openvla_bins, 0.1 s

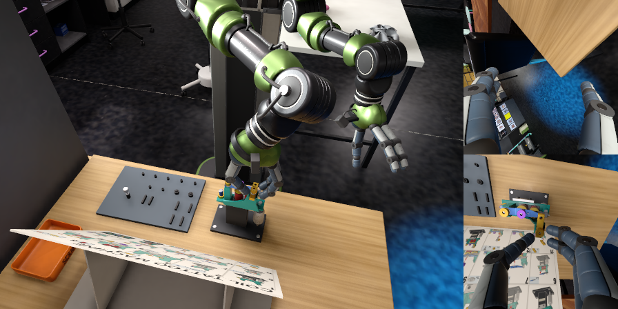R 46 70 615, 5 69 72, 100 -1 -6, 18, tips 0 -18 146, 12 17 147, -12 17 147. L 339 21 713, 20 98 6, -21 -1 98, 126, tips 0 75 145, 12 -74 147, -12 -74 147. Base. Camera 1533, 1 -69 -72

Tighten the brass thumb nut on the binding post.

129 128 128 128 109 108 36 128 129 128 128 128 128 128 128 128 128 128 128 128 128 128 255 128 128 128 128 128 128 128 128 128 128 128 128
